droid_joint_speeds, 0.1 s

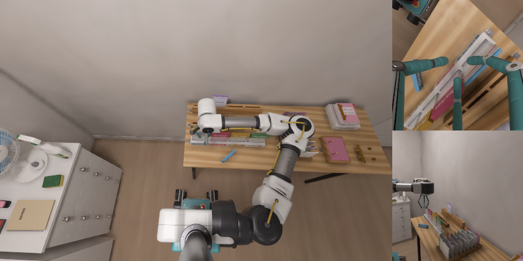R joints 92 35 -88 127 93 -91 84, 442 -38 162, -4 0 -100, 99 14 -4, 38, tips 0 -25 199, 22 13 199, -23 13 199. Torso joints 360. Base. Camera 66 -3 1064, 42 1 -91, 3 -100 0

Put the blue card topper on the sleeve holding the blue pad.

[-0.08, 0.41, -0.20, 0.28, -0.21, 0.09, -0.85, 0.78, 0.000, 0.000, 0.000, 0.000, 0.000, 0.000, 0.000, 0.000, 0.000, -0.003, 0.000, 0.000, 0.00]
